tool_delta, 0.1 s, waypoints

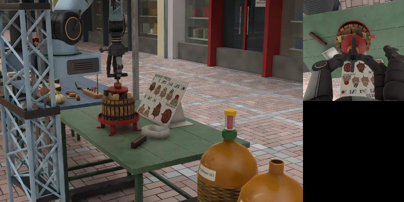R -198 375 2304, 0 100 0, -33 0 94, 27, tips 0 -28 175, 30 95 176, 0 22 178, -30 94 176. Camera 707, 0 23 97, 100 1 0

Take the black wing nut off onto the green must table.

R500500486501500504486t500522492i500500500m500464484r500500500
